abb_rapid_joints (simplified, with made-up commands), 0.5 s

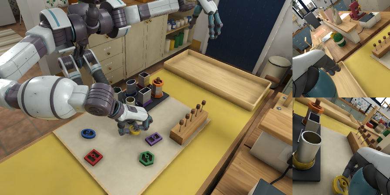R joints 123 54 -81 95 106 -61 -30, 799 -194 27, 2 3 -100, 39 92 4, 25, tips 24 26 134, 25 88 135, 8 54 87. L joints 149 67 -77 114 86 -91 44, 674 323 295, 0 0 -100, -100 4 0, 119, tips 21 14 152, 30 -130 154, 6 -130 154. Torso joints 268. Camera 1202 -523 651, -56 52 -64, 66 75 4
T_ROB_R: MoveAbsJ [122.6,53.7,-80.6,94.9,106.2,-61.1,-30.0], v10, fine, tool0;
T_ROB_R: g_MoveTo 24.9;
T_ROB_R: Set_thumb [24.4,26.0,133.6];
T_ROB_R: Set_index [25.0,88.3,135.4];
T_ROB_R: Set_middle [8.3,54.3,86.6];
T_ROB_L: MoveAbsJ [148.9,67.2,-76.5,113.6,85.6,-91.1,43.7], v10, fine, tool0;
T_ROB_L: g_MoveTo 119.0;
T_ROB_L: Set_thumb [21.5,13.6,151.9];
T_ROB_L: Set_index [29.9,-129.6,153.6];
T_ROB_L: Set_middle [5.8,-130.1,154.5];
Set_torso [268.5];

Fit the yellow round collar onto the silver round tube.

T_ROB_R: MoveAbsJ [130.0,56.3,-81.1,104.5,101.0,-62.0,-10.3], v200, fine, tool0;
T_ROB_R: g_MoveTo 9.5;
T_ROB_R: Set_thumb [25.1,32.8,131.4];
T_ROB_R: Set_index [25.9,81.9,133.8];
T_ROB_R: Set_middle [8.5,54.3,79.5];
